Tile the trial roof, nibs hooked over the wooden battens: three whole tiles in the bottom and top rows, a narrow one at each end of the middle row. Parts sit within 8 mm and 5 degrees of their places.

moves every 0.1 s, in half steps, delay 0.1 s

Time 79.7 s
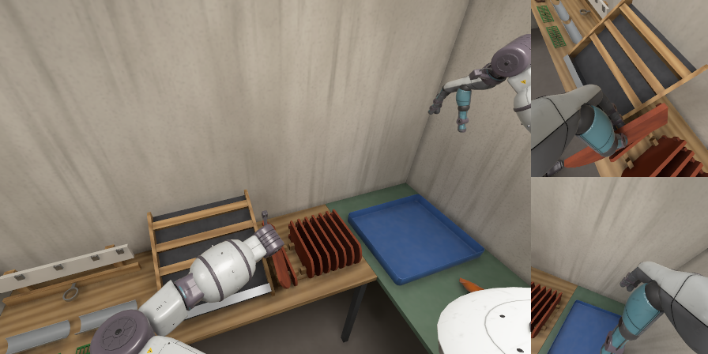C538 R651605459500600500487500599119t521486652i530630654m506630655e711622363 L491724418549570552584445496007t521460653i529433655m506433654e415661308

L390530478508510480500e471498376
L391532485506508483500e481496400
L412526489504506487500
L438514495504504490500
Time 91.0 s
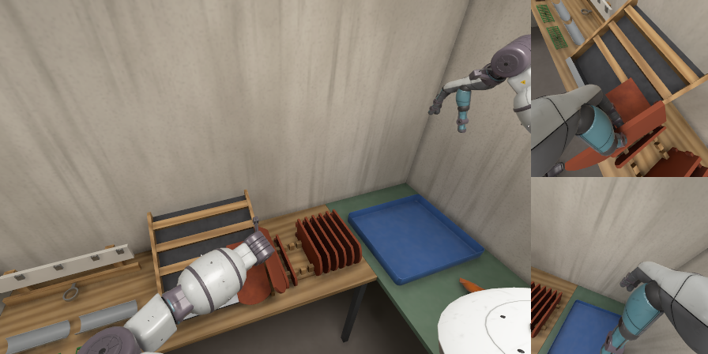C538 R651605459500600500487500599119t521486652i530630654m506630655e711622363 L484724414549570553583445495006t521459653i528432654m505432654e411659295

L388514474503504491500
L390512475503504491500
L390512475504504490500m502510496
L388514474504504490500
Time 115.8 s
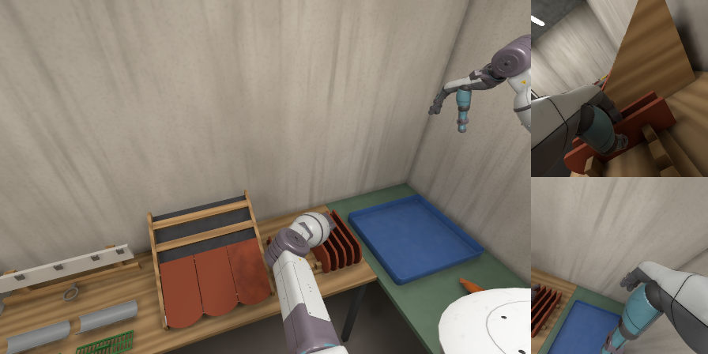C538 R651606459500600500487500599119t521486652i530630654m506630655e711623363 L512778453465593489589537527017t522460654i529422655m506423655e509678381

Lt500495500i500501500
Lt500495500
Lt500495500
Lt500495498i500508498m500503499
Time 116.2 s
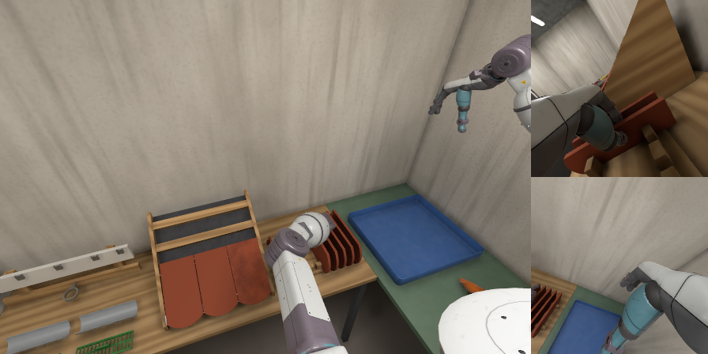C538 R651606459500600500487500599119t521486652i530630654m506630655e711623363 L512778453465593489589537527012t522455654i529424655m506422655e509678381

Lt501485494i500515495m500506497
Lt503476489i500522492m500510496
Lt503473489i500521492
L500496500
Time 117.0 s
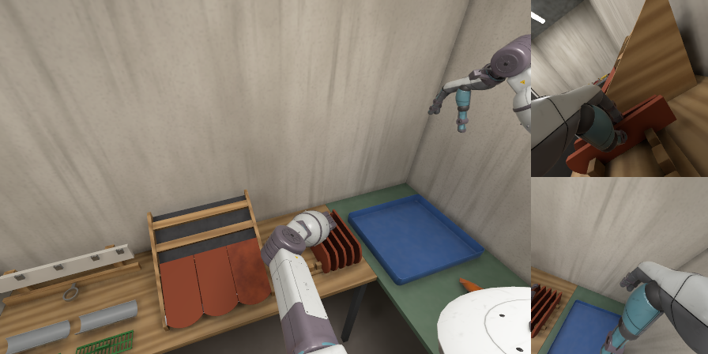C538 R651606459500600500487500599119t521486652i530630654m506630655e711623363 L512774452465593493589536529007t523453653i531427655m506425654e506676382

L497422492511502494500e448428496
L494420492513502490500e438430489
L490412490515502484500e419426479
L484406487520504480500e404422470
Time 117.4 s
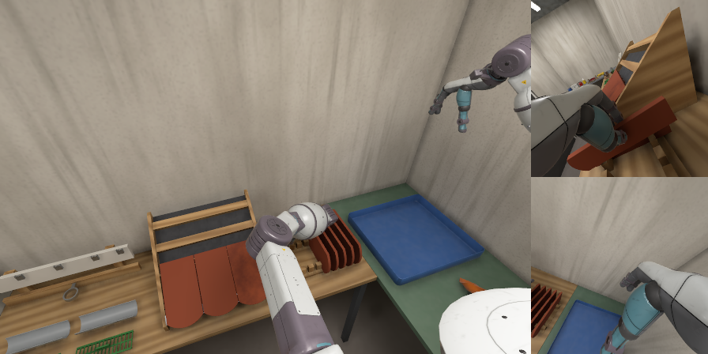C538 R652606459500600500487500599119t521486652i530630654m506630655e711622363 L511758451470595503591528531007t522454653i531428654m506425654e495662381

L481406482522506474500e392424458
L479408482524508473500e391430448
L476410485524508470500e392440439
L474418486524508470500e395452433
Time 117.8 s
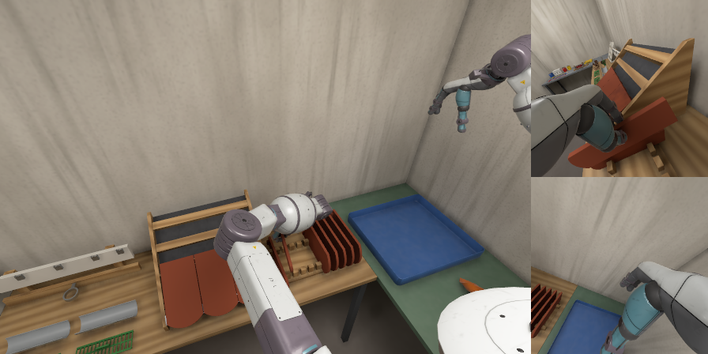C538 R651606459500600500487500599119t521486652i530630654m506630655e711623363 L508739449487597521596506529007t522454653i531428654m506425654e473646372

L466432492524510470500e399466429
L460446495524510470500e400480424
L452458500524512470500e403492419
L446466503522512472500e409504416
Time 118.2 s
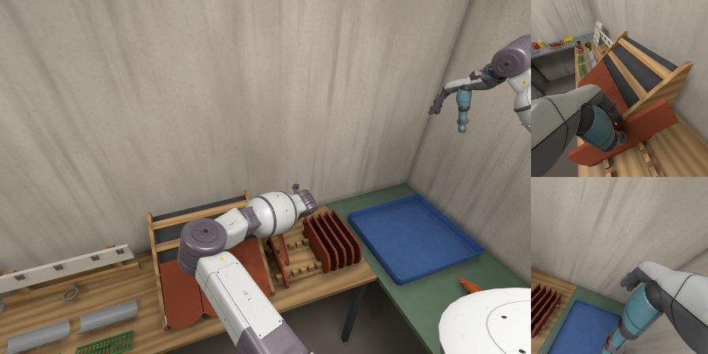C538 R651606459500600500487500599119t521486652i530630654m506630655e711623363 L502726448510592538596481521007t522454653i531428654m506425654e452639357

L438478503522514472500e412514410
L429488503524514470500e413524403
L417502499521514470500e414534396
L404512498520516469500t504472488i498517493e421538392
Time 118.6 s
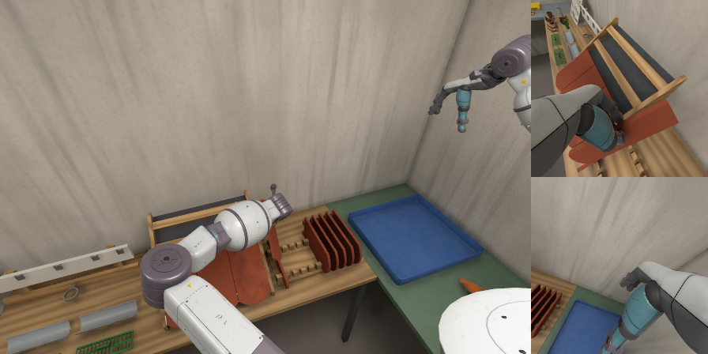C538 R651606459500600500487500599119t521486652i530630654m506630655e711622363 L490722450532581550591460507007t521454653i531428654m506425654e434641339

L394524494515516470500e431538393
L390532489511514472500e444536403
L409528489508510477500e461530425
L435520492507508484500e476522451
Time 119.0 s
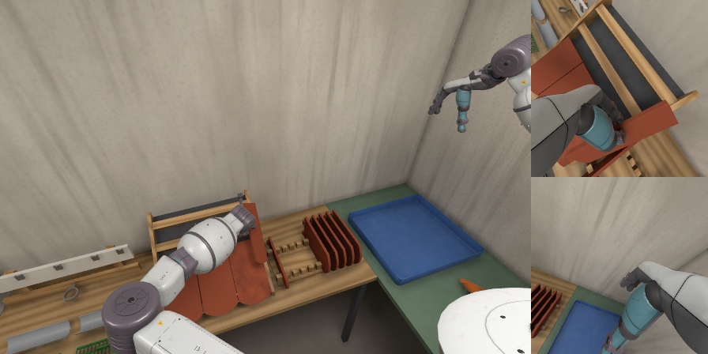C538 R651606459500600500487500599119t521486652i530630654m506630655e711623363 L470727449552567553581442493007t521454653i530428654m506424654e420649318

L469508497
L490506499
hold
L500496500
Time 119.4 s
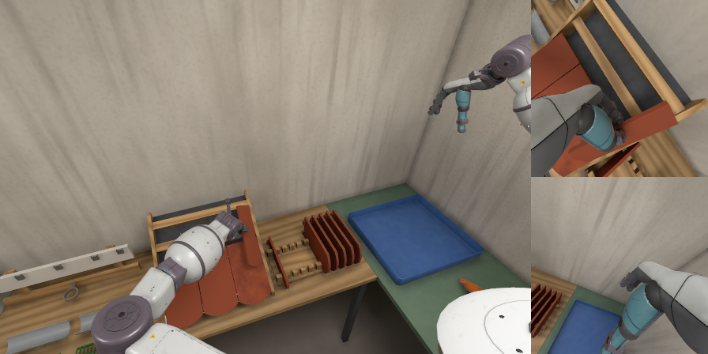C538 R651606459500600500487500599119t521486652i530630654m506630655e711623363 L464729448557563553578438489007t520453653i530428654m506424654e417652312

hold
hold
L497500497499500499500t506472488m501508497
L500500497
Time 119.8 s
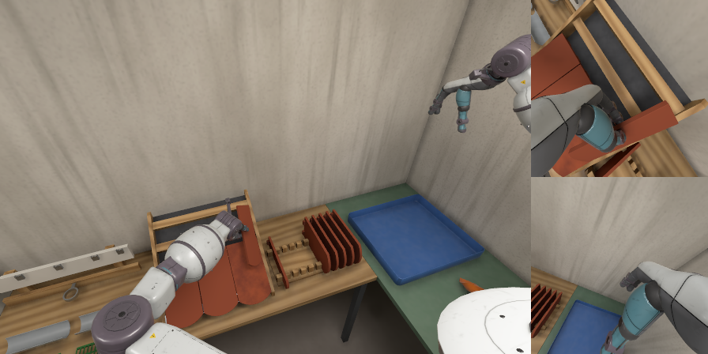C538 R651606459500600500487500599119t521486652i530630654m506630655e711623363 L464729448557563553578438490007t520453653i530428654m506424654e417652312

hold
hold
hold
hold
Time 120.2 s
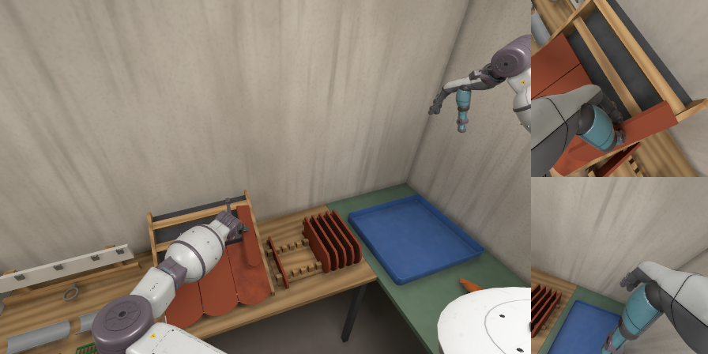C538 R651606459500600500487500599119t521486652i530630654m506630655e711623363 L464729448557563552578438490007t521453653i530428654m506424654e417652312

L497516511487496496500
L496532524476492493500
L500534525480494494500
L500526520491500497500
L496520510506506497500
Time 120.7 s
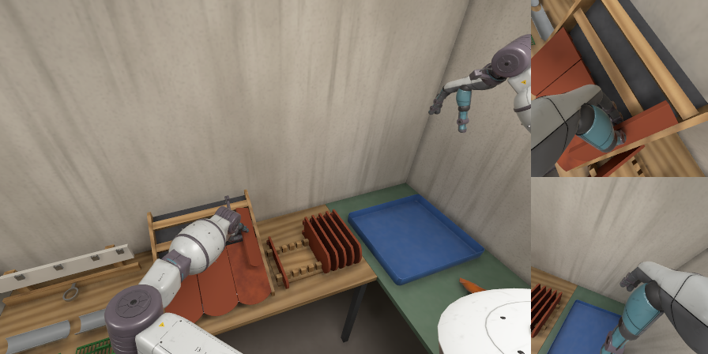C538 R651606459500600500487500599119t521486652i530630654m506630655e711623363 L463735451557567547576435500007t521453653i530428654m506424654e420652320

L490516504516512496500t507472488
L487516502520514494500
L490516501520512494500
L494512503
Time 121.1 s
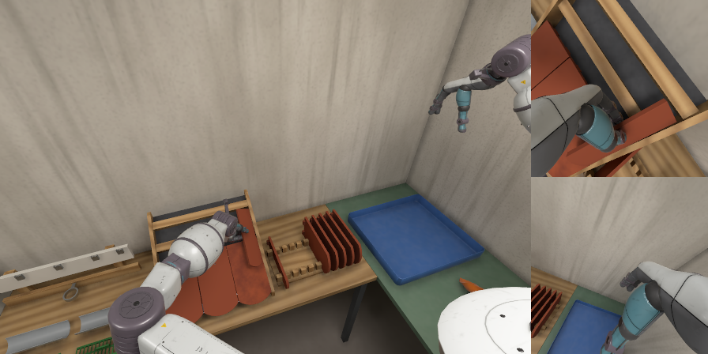C538 R651605459500600500487500599119t521486652i530630654m506630655e711623363 L462739453563562547574433490006t522453653i530428654m506425654e420656318

L500504503506502500500
hold
hold
L499510507500500497500t504480492i499515494m500505498e504498507
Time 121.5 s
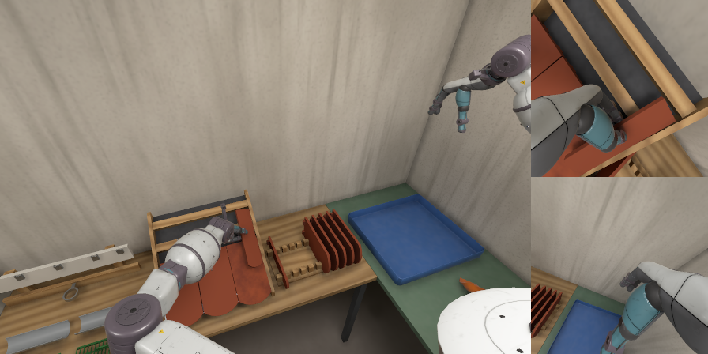C538 R651606459500600500487500599119t521486652i530630654m506630655e711623363 L462740454565558549573433483006t522453652i530426655m506425654e419658316

L494518511500502494500t501493498i500505499m500502500
L492522511t500501500i501500500m500500499
L493520510500498503500i500501499m500500499
L496514510500494508500t500502500i500501499
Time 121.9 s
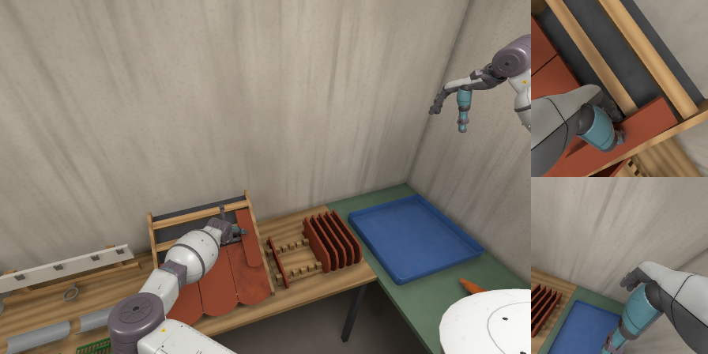C538 R651605458500600500487500599119t521486652i530630654m506630655e711623363 L461743455567556548570431482009t522453652i530424656m506422655e419659317

L497506506497492511500m500501499
L487498496497490514500t501502500i500500499m500499499
L476492487497488517500t502508500i500497499m500495499
L473478479496488518500t502510500i500495499m500493499
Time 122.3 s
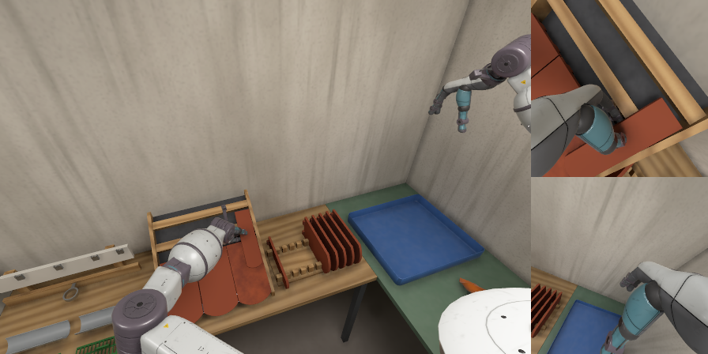C538 R651606459500600500487500599119t521486652i530630654m506630655e711623363 L459745456561561550575436486017t520458653i530421655m506420654e420658319

L483462475494488520500t501510500m500493500e494470489
L500450472494486520500t500504500m500496500e497464494
L520444474494488520500t499500500i500501500m500501500
L547448484493492513500m500503500
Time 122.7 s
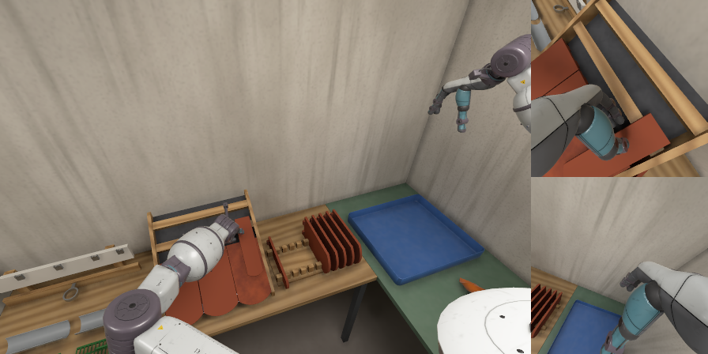C538 R651605459500600500487500599119t521486652i530630654m506630655e711623363 L455739451548570553584446495033t522468653i530416654m506413654e419653316

L568454494492496506500m500504500
L571470502483498506500m500503500
L562480505475496509500e541468569
L557486508466496512500
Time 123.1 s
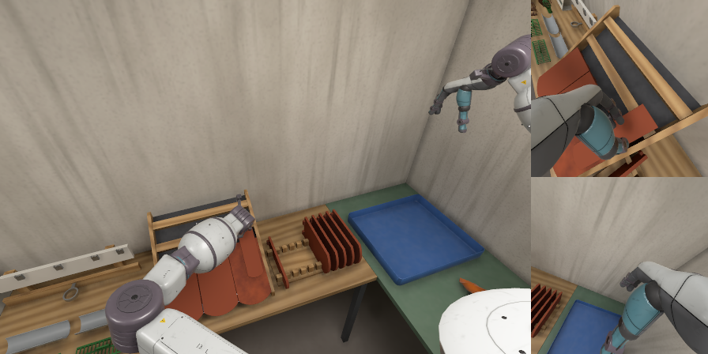C538 R651606459500600500487500599119t521486652i530630654m506630655e711623363 L466729449540577551588452503029t521467653i530418654m506416654e422649322

L551490508463496512500
L551500508460496512500
L552502510462494513500
L567502515462494513500e588482596
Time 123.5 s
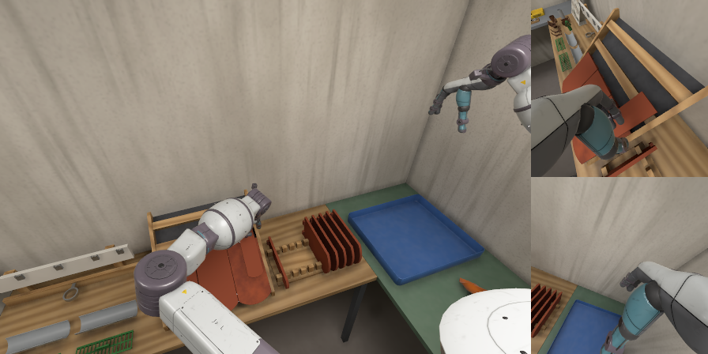C538 R651606459500600500487500599119t521486652i530630654m506630655e711623363 L476728449532589531591462516029t521467653i530418654m506417654e433643338

L585504519465496513500e600488598
L605506522472498509500e601496591
L615508523480498506500e597504579
L615510526e590508566
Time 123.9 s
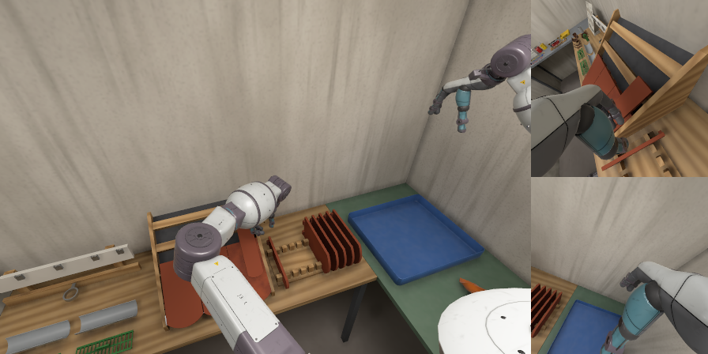C538 R651606459500600500487500599119t521486652i530630654m506630655e711623363 L492729452524597510593474527029t521467653i530418654m506417654e452641358

L613510525e584510555
L612510523e580512548
L612510523e581514546
L610516525e584518543
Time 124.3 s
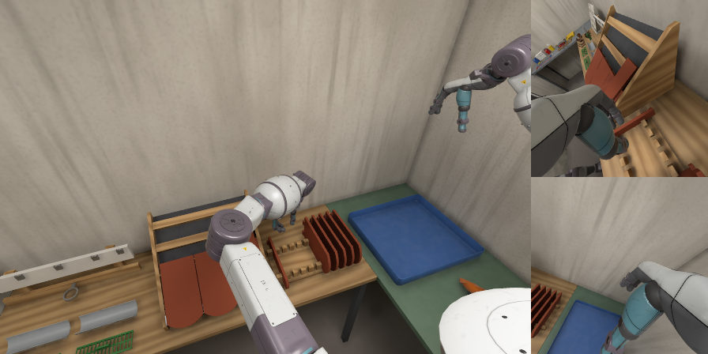C538 R651605459500600500487500599119t521486652i530630654m506630655e711622363 L516731457522597506593477529029t521467653i530418654m506417654e470643370

L609518526e587518540
L596532525e582524533
L581554518
L555574512
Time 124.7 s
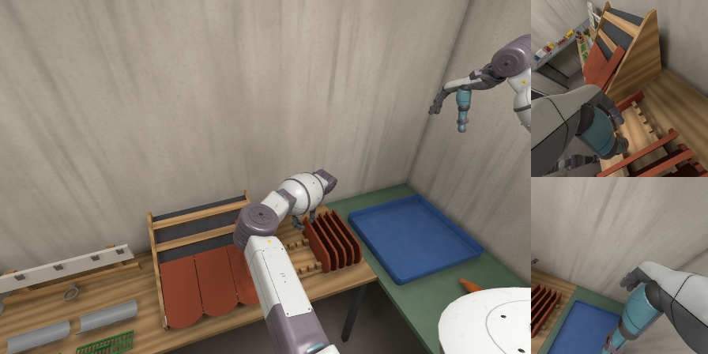C538 R651606459500600500487500599119t521486652i530630654m506630655e711622363 L539736463522597506593477529029t521467653i530418654m506417654e488647378

L534582508
L516578504
L506564503e518532504
L500548500
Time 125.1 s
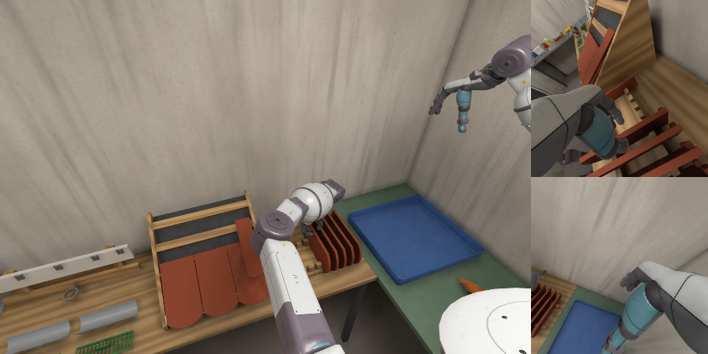C538 R651606459500600500487500599119t521486652i530630654m506630655e711623363 L547752465522597506593477529029t521467653i530418654m506417654e498658382

L500538500
L500524497
L500508500
hold
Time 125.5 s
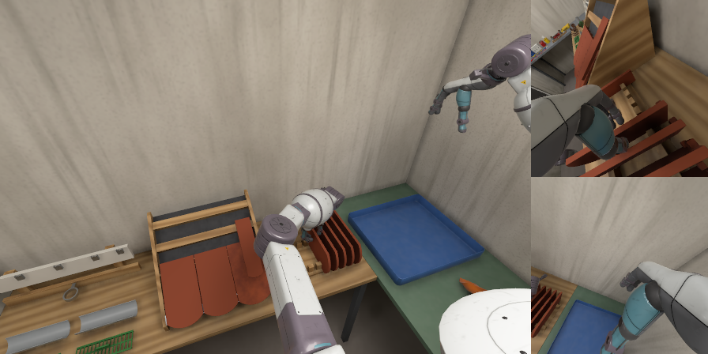C538 R651606459500600500487500599119t521486652i530630654m506630655e711623363 L548760464522597506593477528028t521466653i530418654m506417654e500662382

hold
Lm500500501
Lt500500501
hold
L500498503
hold
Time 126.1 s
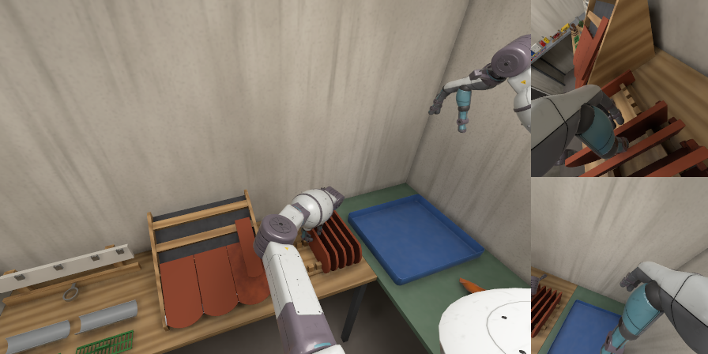C538 R651606459500600500487500599119t521486652i530630654m506630655e711622363 L548760465522597507593477528028t521466653i530418654m506417655e500662382

hold
hold
L500478500
L500452500
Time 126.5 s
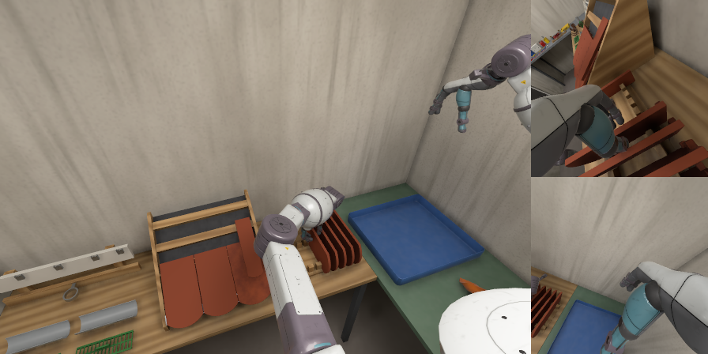C538 R651606459500600500487500599119t521486652i530630654m506630655e711622363 L548760465522597506593477528028t521466654i530418654m506417655e500662382

L501424501e490454499
L501414499e490448499
L496408499e484446496
L484414493e476452493
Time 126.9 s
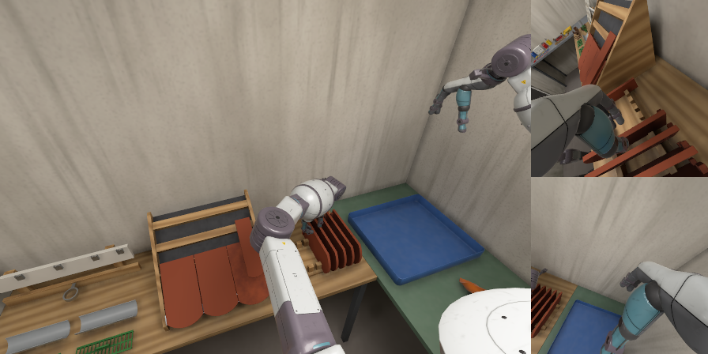C538 R651605459500600500487500599119t521486652i530630654m506630655e711622363 L548743465522597507593477528028t521466654i530418654m506417655e498654381

L459432488e456458485
L432452481e435466478
L408472474e418476469
L394482468e408480462
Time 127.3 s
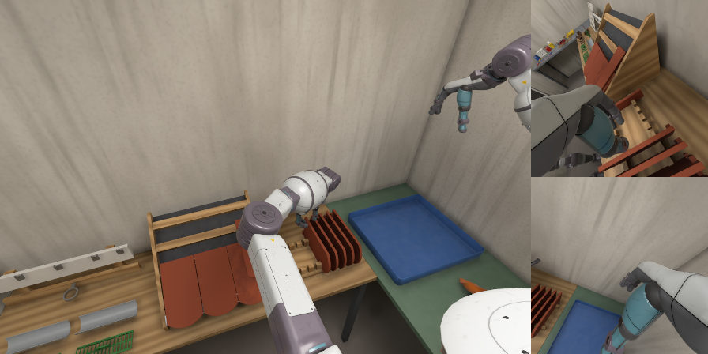C538 R652606459500600500487500599119t521486652i530630654m506630655e711622363 L538730462522597507593477528028t521466654i530418654m506417655e488645378

L388486468e408482457
L389488467e413486454
L391488465e416488451
L392486467e419486448
